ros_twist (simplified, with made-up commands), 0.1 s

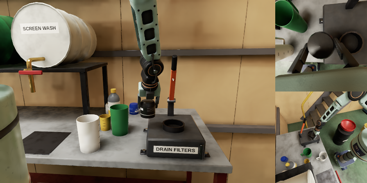R 589 -362 196, 49 8 -87, 15 -99 -1, 66. Camera -195 -396 451, 97 10 -23, 10 -100 -2

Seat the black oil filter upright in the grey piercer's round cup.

twist: {linear: {x: -0.006, y: -0.238, z: -0.012}, angular: {x: 0.04, y: 0.04, z: -0.30}}
gripper: {position: 0.055}
